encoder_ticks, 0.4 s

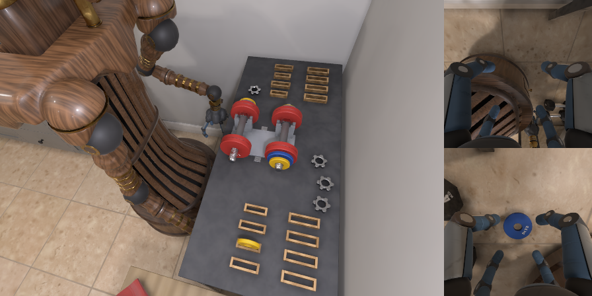R joints -4 -14 12 69 3 -55 -144, 327 -309 81, 0 0 -100, -71 71 0, 108, tips 0 -64 179, 63 0 178, 0 64 178, -64 0 179. L joints -28 -50 24 131 26 -83 -126, 211 308 400, 0 -14 -99, 71 70 -10, 136, tips 0 78 179, 77 0 179, 0 -78 179, -77 0 179. Torso joints 98. Base. Camera 583 -547 1621, -21 50 -84, 96 26 -9
2003,1892,2183,2831,2086,1419,405,108,0,-64,179,63,0,178,0,64,178,-64,0,179,1727,1480,2324,3543,2347,1102,618,136,0,78,179,77,0,179,0,-78,179,-77,0,179,98,0,0,2048

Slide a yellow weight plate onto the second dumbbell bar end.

2002,1901,2185,2807,2085,1435,405,108,0,-64,178,63,0,179,0,64,179,-64,0,179,1727,1480,2324,3543,2347,1102,618,135,0,78,179,77,0,179,0,-77,179,-78,0,179,98,0,0,2048
